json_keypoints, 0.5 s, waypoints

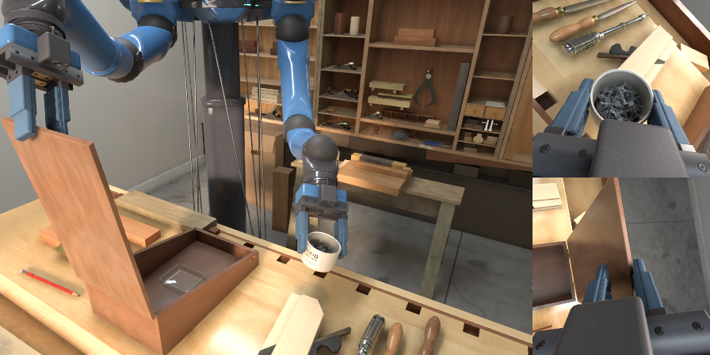R 858 -344 369, 64 6 -77, 62 -63 47, 30. L 814 61 99, 79 -25 -55, -14 -96 23, 67. Camera 1354 -178 512, -88 21 -42, 23 97 1
{"right": {"points": [781.2, -350.3, 460.4, 842.8, -327.9, 356.9, 873.5, -359.4, 380.2]}, "left": {"points": [718.9, 90.8, 165.4, 808.1, 19.2, 109.0, 820.3, 102.7, 89.0]}}

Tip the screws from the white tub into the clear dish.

{"right": {"points": [781.0, -350.6, 460.4, 842.6, -328.1, 356.9, 873.2, -359.6, 380.2]}, "left": {"points": [695.8, -8.5, 180.3, 785.6, -85.3, 133.4, 782.0, -15.2, 87.1]}}
